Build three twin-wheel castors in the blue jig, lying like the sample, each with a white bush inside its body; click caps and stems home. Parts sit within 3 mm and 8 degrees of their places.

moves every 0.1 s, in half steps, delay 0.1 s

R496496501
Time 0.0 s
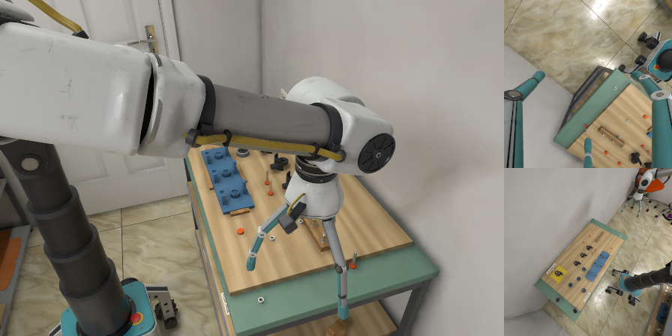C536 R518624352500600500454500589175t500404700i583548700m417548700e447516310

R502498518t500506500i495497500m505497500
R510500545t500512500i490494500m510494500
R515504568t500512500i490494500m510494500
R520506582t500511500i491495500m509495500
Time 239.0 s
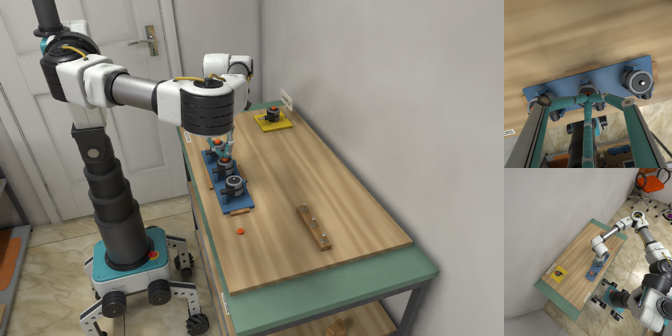C536 R469664501500600500455500411001t500493700i505503700m494503700e472578414

R497502503t500507498i492495497m508496497
R497506503t500506498
R496508501t500506498m508496497
R498510500i492495497
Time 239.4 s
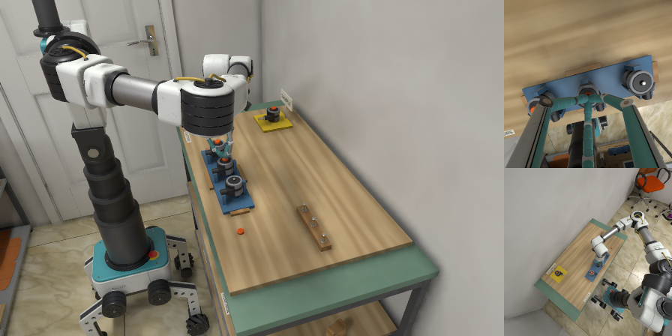C536 R469665501500600500455500411000t500495700i504503700m495503700e472578414

R498512500t500511496i487492494m513492494
R498516500500502502500t500516494i480488491m520489491
R498520500i480488491
Rt500515494
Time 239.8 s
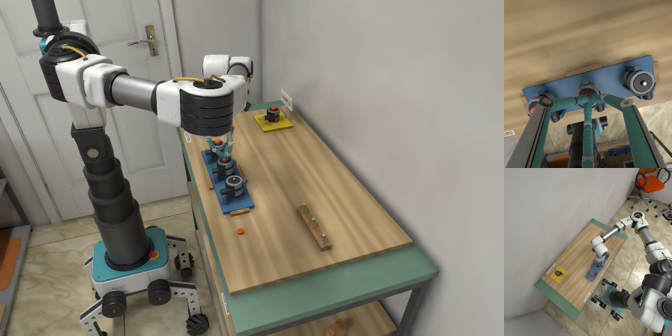C536 R469665501500600500454500411000t500496700i504503700m495503700e472578414

hold
R498516498
R498510498
R496502499
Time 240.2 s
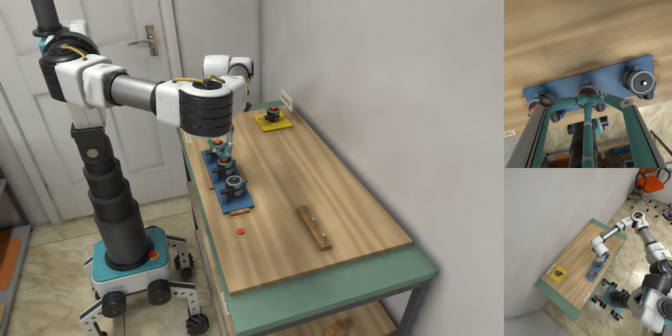C536 R469665501500600500454500411000t500496700i504503700m495503700e472579414

R496496501
R496494501
hold
Rm519489491
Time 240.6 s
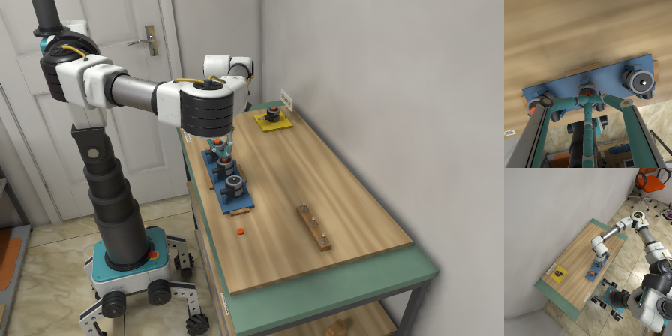C536 R469665501500600500454500411000t500496700i504503700m495503700e472579414

hold
hold
R500482492t500512495i484490492m516491492
R503466477t500500497i496497496m504498496
R510460444t500487500i511505499m490506499
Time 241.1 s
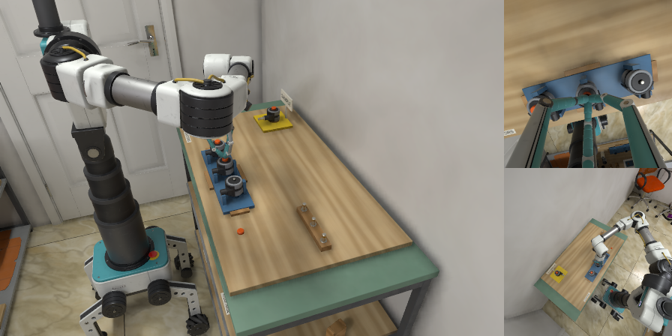C536 R469663500500600500454500411000t500496699i504503700m495503700e472578413

R516468415t500483501i515508500m486509501
R522480388
R524492376t500494500
R525502372i502501500m498501500
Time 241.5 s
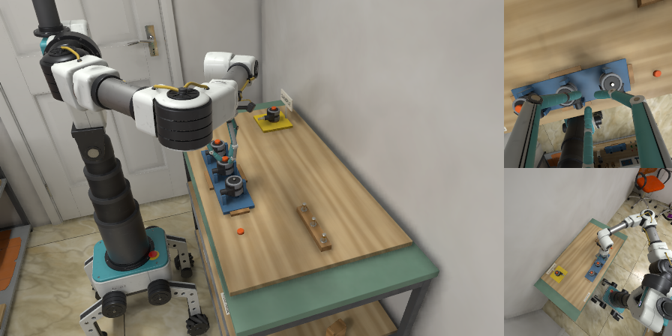C536 R473658484500600500454500411030t500478700i518510700m482511700e463576399

R525510374
R527520373
R526528375
R524538378
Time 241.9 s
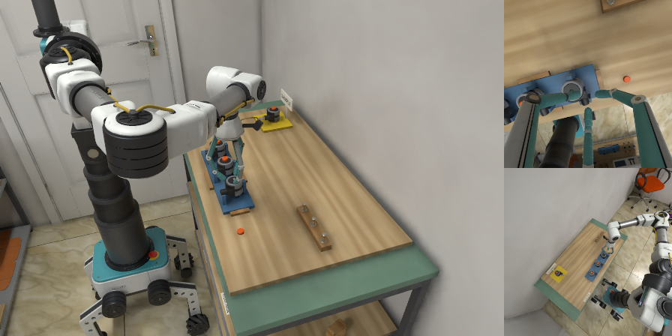C536 R478661461500600500454500411032t500478699i519511700m481512700e446577382

R523548384
R521562399
R517572418
R509570449
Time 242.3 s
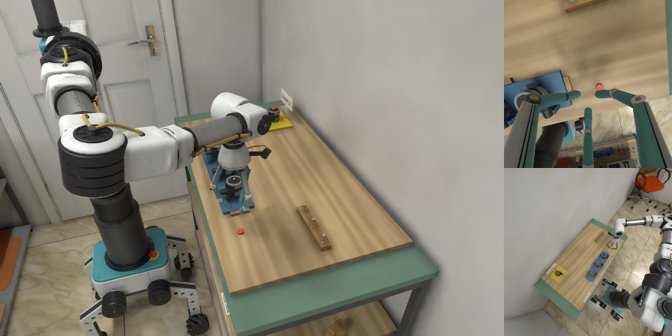C536 R482670441499600500454500411032t500478699i519511700m481512700e431579372

R504560472
R500536492
hold
hold
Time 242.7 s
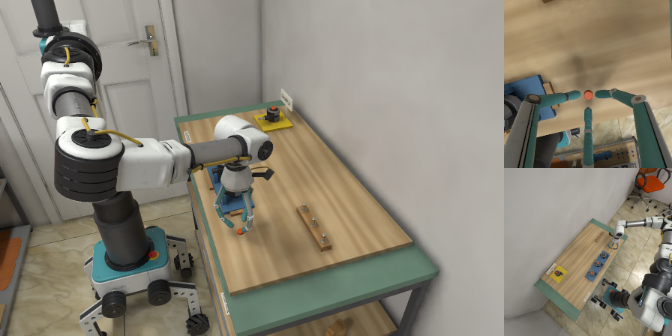C536 R483680436499600500454500411032t500478699i519511700m481512700e429580371

hold
hold
R498502500
R498504500
R498508502
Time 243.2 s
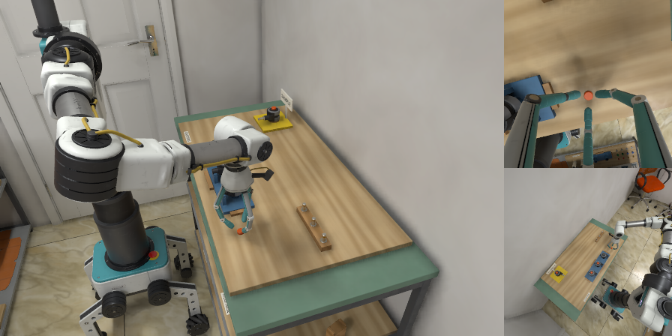C536 R483681436500600500454500411032t500478699i519511700m481512700e429580371

R498508502
R498508502
R498508500
R498508500
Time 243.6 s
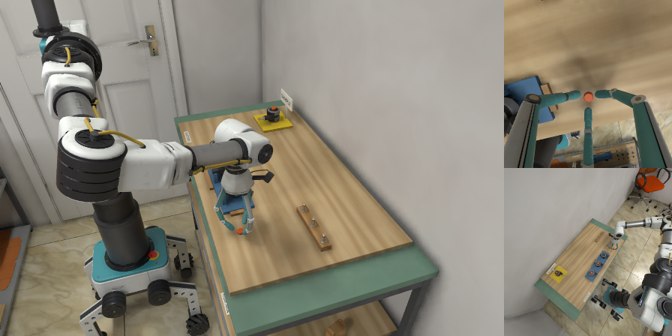C536 R484683436500600500454500411032t500478699i519511700m481512700e430581372

R496506501
R498506500500498498500
R498506502
R498508502
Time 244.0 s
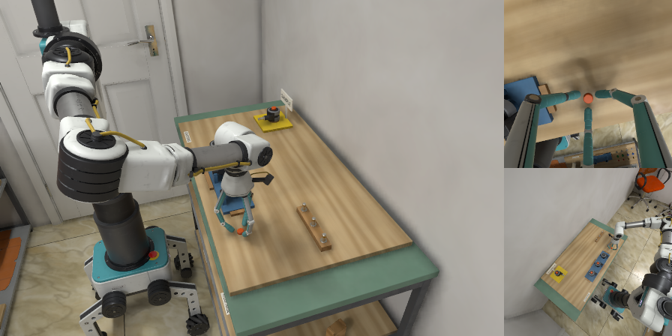C536 R484684436500600500454500411032t500478699i519511700m481512700e430581372

R498508502
R498508500
R498508500
R498496500
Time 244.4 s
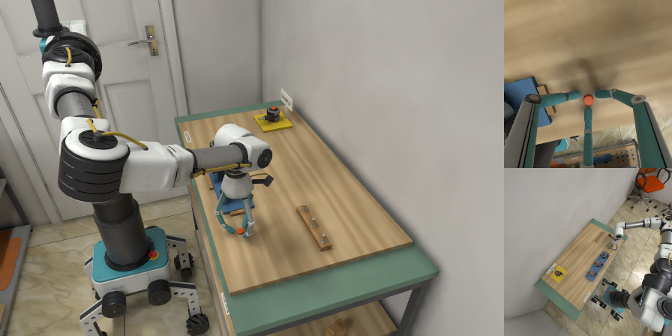C536 R484686436500600500455500411032t500478699i519511699m481511699e431581372

hold
hold
hold
hold
hold
